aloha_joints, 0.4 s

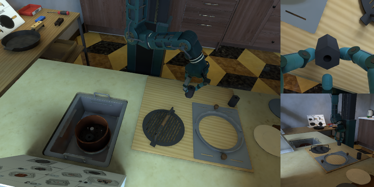R joints -71 -8 119 14 -73 160, 157 304 877, 0 1 -100, 3 -100 -1, 44, tips 0 -27 153, 24 14 153, -31 18 153. Torso joints 755. Base. Camera 813 238 1465, -65 -18 -73, -32 95 5
[-1.242, -0.137, 2.075, 0.242, -1.275, 2.792, 0.30, 0.000, -0.027, 0.153, 0.024, 0.014, 0.153, -0.031, 0.018, 0.153, 0.755, 0.000, 0.000, 0.000]

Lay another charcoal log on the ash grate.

[-0.948, -0.245, 2.244, 0.224, -1.338, 2.819, 0.20, 0.000, -0.023, 0.151, 0.018, 0.011, 0.151, -0.031, 0.018, 0.153, 0.755, 0.000, 0.000, 0.000]
